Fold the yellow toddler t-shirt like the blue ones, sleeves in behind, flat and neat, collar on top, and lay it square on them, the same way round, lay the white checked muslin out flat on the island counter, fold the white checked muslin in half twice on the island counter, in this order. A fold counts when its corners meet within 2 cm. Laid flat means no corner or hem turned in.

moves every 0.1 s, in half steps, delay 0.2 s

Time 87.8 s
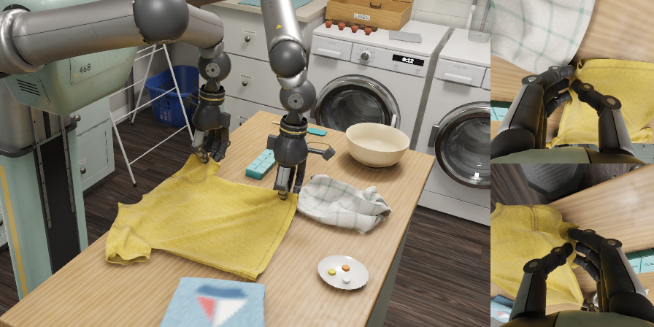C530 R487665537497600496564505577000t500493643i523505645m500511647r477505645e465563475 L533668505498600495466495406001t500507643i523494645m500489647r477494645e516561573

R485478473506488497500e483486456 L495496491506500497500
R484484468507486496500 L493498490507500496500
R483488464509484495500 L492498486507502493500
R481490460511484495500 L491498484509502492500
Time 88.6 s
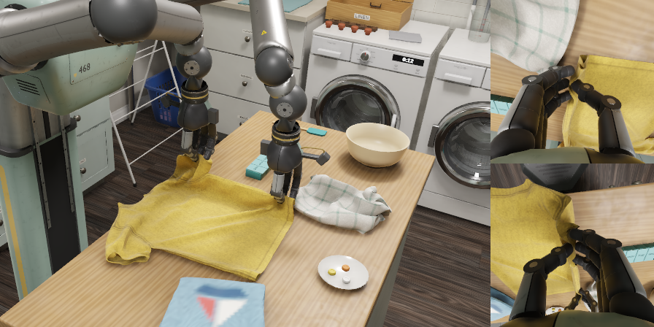C530 R480658521504599509545490589000t500493643i523505645m500511647r477505645e453559449 L530668499506600506464508407001t500507643i523494645m500489647r477494645e510560559

R482504457514482492500e444516426 L491502484509500492500
R481510460514482492500e444522429 L492504486509500492500e481522463
R483516461513482493500t500505498 L491506484507500493500e484526463
R484520463513482493500 L492506486507500493500e481522463
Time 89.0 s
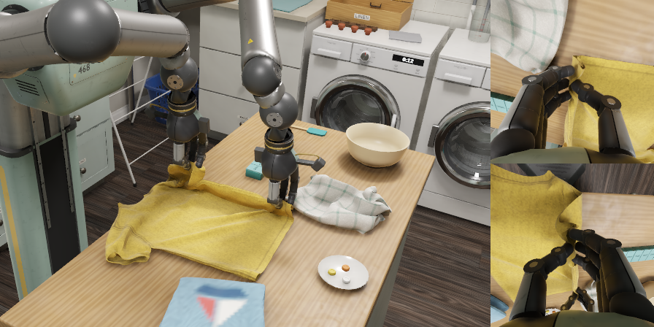C530 R476659512508598521531478592000t500493643i523505645m500511647r477505645e441562432 L529669496512598513464517408001t500507643i523494645m500489647r477494645e505563550

R487522466514482492500 L493506487507500493500
R488522470511484495500 L492506488507500493500
R488522476509488497500 L492506488506500495500
R491522478506490500500 L493506493504500496500
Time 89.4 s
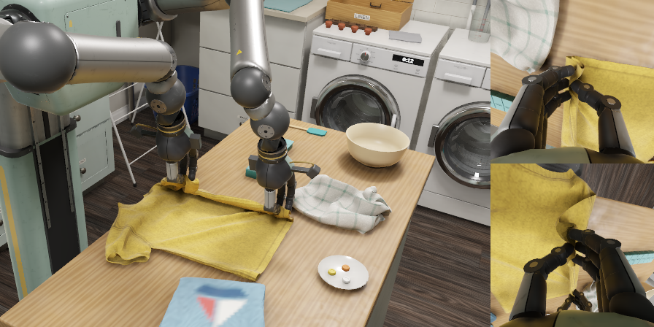C530 R473664504510594532517467593000t500494643i523504645m500511647r477504645e430570421 L527671492517597519465523409001t500507643i523494645m500489647r477494645e501566543

R494522481506490500500 L495508494504500496500
R493522484506490500500 L496508493504500496500
R495524486506492500500 L493508493504500496500
R495518491504494502500 L496504496
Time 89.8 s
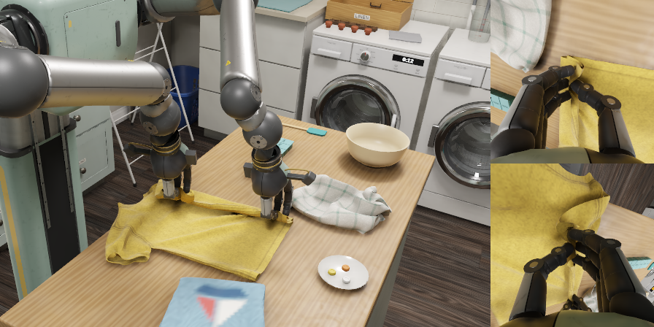C530 R471669499507592537509462592000t500494643i523504645m500511648r477504645e424575416 L526673490520595523466528410001t500507643i523494645m500489647r477494645e497569537

R497508497 L499500501501500499500
hold
L498500504
hold
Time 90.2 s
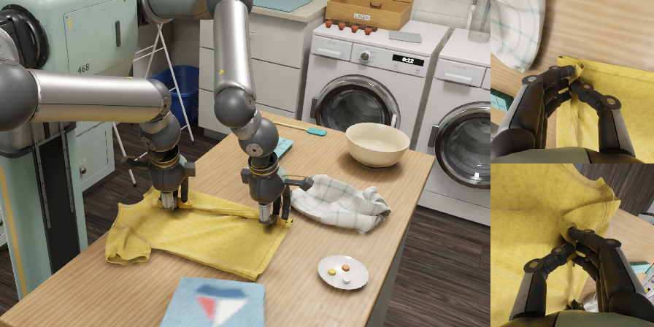C530 R470672496505591540506460591000t500494643i523504645m500511648r477504645e423577415 L526673488521595525467531411001t500507643i523494645m500489647r477494645e495570535

hold
hold
R498498504 L498498504
L500498506
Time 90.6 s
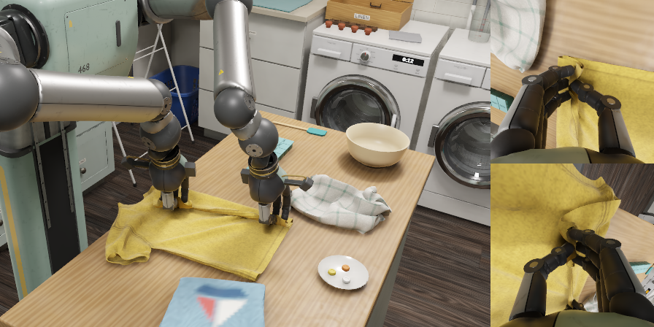C530 R470672497505592540506460591000t500494643i523504645m500511648r477504645e423577415 L526674488521595525466531411001t500507643i523494645m500489647r477494645e495570535

hold
hold
R500498503
hold
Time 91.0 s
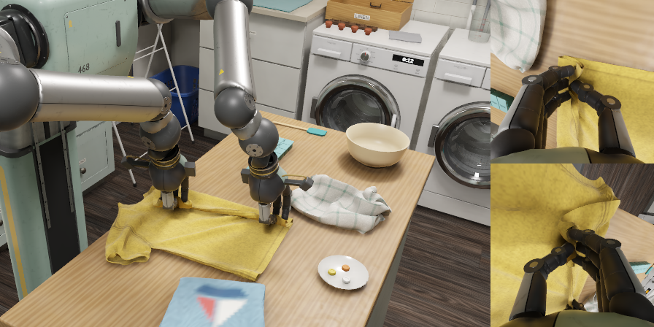C530 R470672497505592540506460591000t500494643i523504645m500511648r477504645e423577416 L526674489521595525466531411001t500507643i523494645m500489647r477494645e495570536

R499498501496500501500t500502499i500501500m500494498r500501500 L499498501496500501500t500498499i500499500m500505498r500499500
R499498501492500500500t500498501i500504501m500497499r500503501 L499498501493500504500t500502501i500497501m500502499r500497501
R499498501489500500500t500492502i500508502m500502499r500508501 L500496503493500507500t500507502i500493502m500498500r500493502
R497498500489500502500t500495501i500505501m500499499r500505501 L499496501493500507500i500495501m500500499r500496501
R496498498489500502500t500492501i500506501m500503499r500506501 L496498498491500508500t500509501i500494501m500496500r500494501
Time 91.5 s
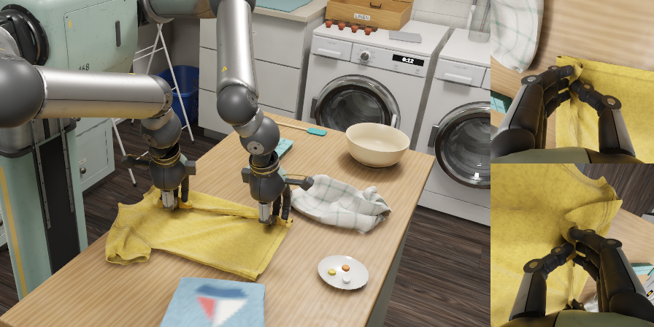C530 R470672497505593535507465593002t500491644i523508646m500511647r477508646e425575417 L526673488519596521466526410003t500509644i523491646m500489647r477491646e498569538

R496498496487500501500t500497500i500502500m500501500r500502500 L497498497491500508500t500503500i500498500m500499500r500498500
R497498497489500500500t500495500i500504500m500504500r500505500 L497498497493500507500t500504500i500496500m500497500r500496500
R496498496490500501500t500499500i500502500m500502500r500502500 L496498496493500507500t500501500i500498500m500499500r500498500
R496498496489500502500t500496500i500505500m500505500r500505500 L496498496491500505500t500504500i500495500m500496500r500495500
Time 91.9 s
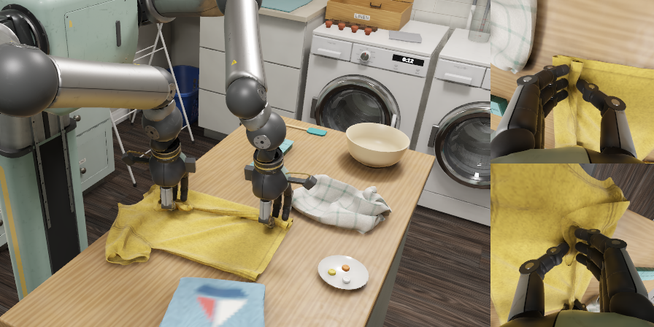C530 R470672495504596527507473596010t500485645i523513646m500513646r477513646e429573420 L525673487513598515464519409012t500516645i523486646m500486647r477487647e501569542

R496498496487500501500t500498500i500502500m500502500r500502500 L497496497491500505500t500501500i500499500m500498500r500498500
R497498494489500500500t500495500i500505500m500505500r500505500 L496496496493500507500t500504500i500496500m500496500r500496500
R496500490490500501500t500498500i500502500m500502500r500502500 L495498491493500507500t500502500i500499500m500499500r500499500
R495498486490500501500t500495500i500504500m500504500r500504500e508484512 L493498487493500507500t500505500i500496500m500496500r500496500
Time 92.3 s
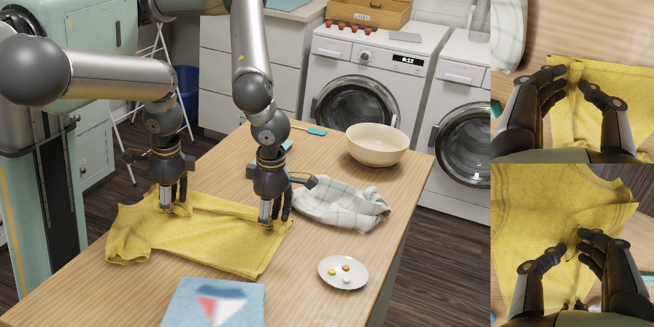C530 R469672493503598519507481598017t500482645i523517647m500517646r477517647e432570423 L525673485509599510463512408017t500518645i523483646m500483647r477483647e503569545

R496498484490500501500t500498500i500501500m500502500r500502500 L492498486494500505500t500502500i500499500m500499500r500499500
R496498484489500502500t500495500i500504500m500505500r500504500 L491498487493500504500t500504500i500496500m500496500r500496500
R496498484489500502500t500498500i500502500m500502500r500502500 L492498488491500505500t500501500i500499500m500498500r500499500
R498496489490500501500t500496500i500505500m500504500r500504500 L495498491493500507500t500504500i500496500m500495500r500496500
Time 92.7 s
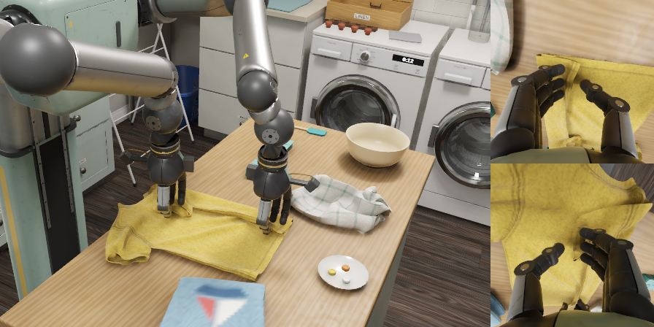C530 R468672489501599512507488599025t500478645i523520647m500520647r477520647e434567425 L523673481504600505463506407024t500522645i523480646m500480647r477480647e504570546

R497496491490500501500t500498500i500502500m500501500r500502500 L496496490493500507500t500501500i500499500m500499500r500499500
R497492494492498500500t500497500i500503500m500503500r500503500 L496490493494498503500t500504500i500496500m500496500r500496500
R497486497494498500500i500501500 L496484498494498500500t500501500i500499500m500499500r500499500
R497476497494498500500t500498500i500502500m500502500r500502500 L496476498494498500500t500503500i500497500m500497500r500497500
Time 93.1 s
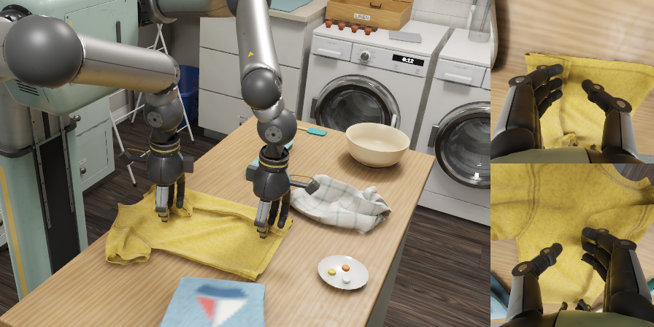C530 R468671486501600505506495600031t500475645i523524647m500523647r477524647e436565427 L522672479500600500464500407030t500524645i523477647m500477647r477477647e506570547

R497466497494496500500 L496468498494496500500t500501500i500499500m500499500r500499500
R497462500496496501500t500499500m500501500r500501500 L497462500t500502500i500498500m500498500r500498500
R499462501496498501500t500499500i500501500 L499462501497498500500m500499500
R497474503 L499474501497498500500
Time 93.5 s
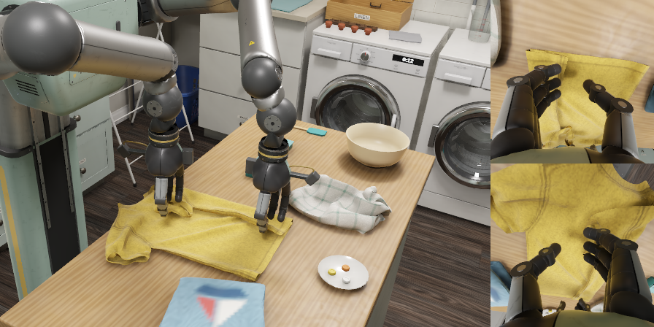C530 R468665485501600501504499600035t500473645i523525647m500525647r477525647e435560428 L522666478500600496465497406034t500526645i523475647m500475647r477475647e507566550

hold
R499498501
hold
B500500499
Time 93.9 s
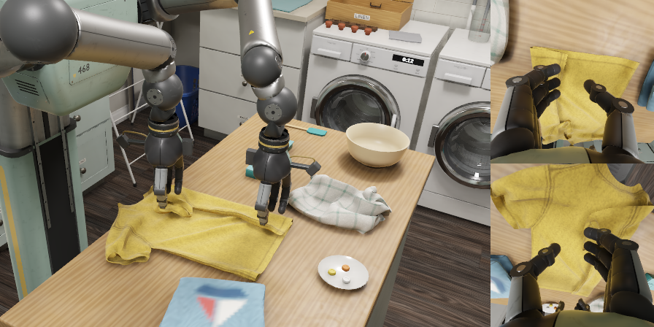C530 R468662485500600500504500600036t500473645i523526647m500526647r477526647e434558428 L522663478500600495466496406036t500527645i523474647m500474647r477474647e507565551

B499500490
B498500473
B498500456
B498500446
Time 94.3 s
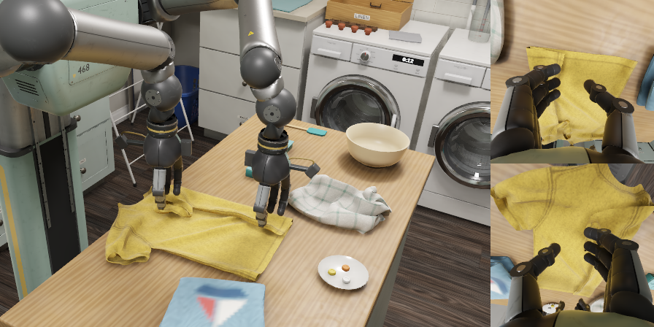C530 R465662483500600500508500600036t500473645i523526647m500526647r477526647e429558427 L519663474500600495463495407036t500527645i523474647m500474647r477474647e506565547

B497500442
B497500447
B498500460
B499500477
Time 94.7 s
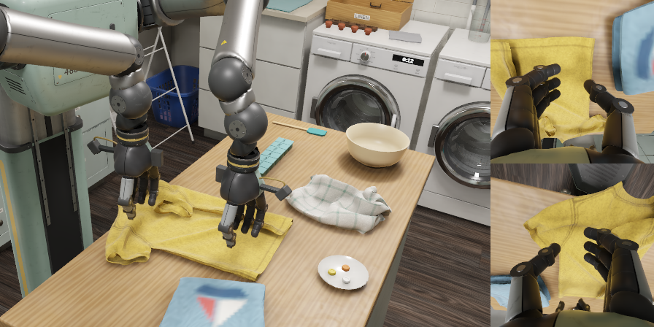C530 R451662473500600500524500597036t500473645i523526647m500526647r477526647e407558424 L502663454499600495448496415036t500527645i523474647m500474647r477474647e503565530

hold
hold
hold
hold
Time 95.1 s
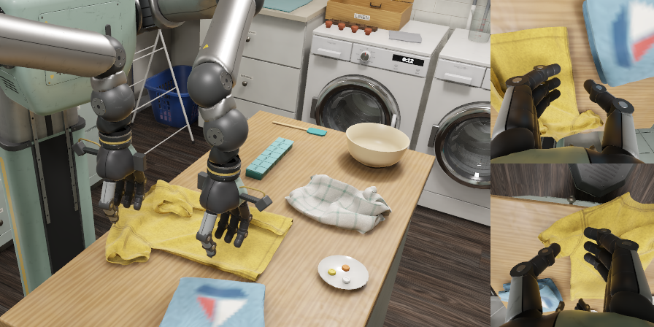C530 R448662471500600500528500596036t500473645i523526647m500526647r477526647e401558424 L498663451499600495444496417036t500527645i523474647m500474647r477474647e501565525

hold
hold
hold
hold
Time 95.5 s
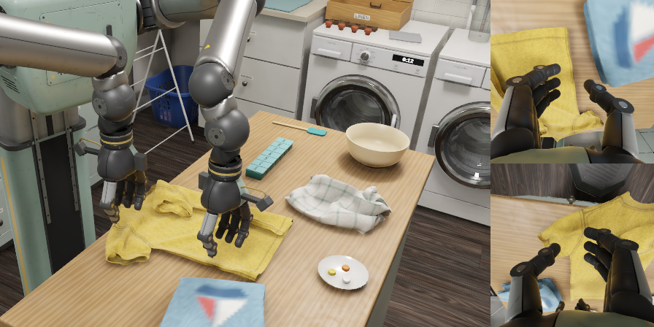C530 R447662471500600500528500596036t500473645i523526647m500526647r477526647e401558424 L498663451499600495445496417036t500527645i523474647m500474647r477474647e501565525

R501502484503492499500 L513502501503496499500
R500504467504486500500 L525506497506490499500
R498506458504484500500 L529508495507488497500
R499508461506482499500 L525508497507490497500
R500508467506482499500 L526508500507490497500
